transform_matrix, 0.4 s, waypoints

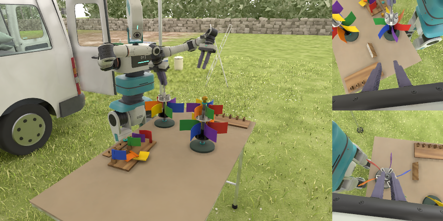R 326 23 1088, -9 42 -91, 98 21 0, 16. L 399 341 1159, -2 -42 -91, -100 5 1, 38. Base. Camera 1439 -1085 1527, -65 66 -38, 71 70 -1
right matrix: -0.191 0.978 -0.090 0.326 0.885 0.211 0.415 0.023 0.425 0.000 -0.905 1.088; gripper: 0.016
left matrix: -0.040 -0.999 -0.025 0.399 -0.906 0.047 -0.421 0.341 0.421 0.006 -0.907 1.159; gripper: 0.038
base: 0.000 0.000 0.000

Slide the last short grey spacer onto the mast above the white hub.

right matrix: -0.188 0.979 -0.081 0.326 0.887 0.205 0.414 0.023 0.422 0.006 -0.907 1.078; gripper: 0.000
left matrix: -0.040 -0.999 -0.025 0.399 -0.906 0.047 -0.421 0.340 0.422 0.006 -0.907 1.159
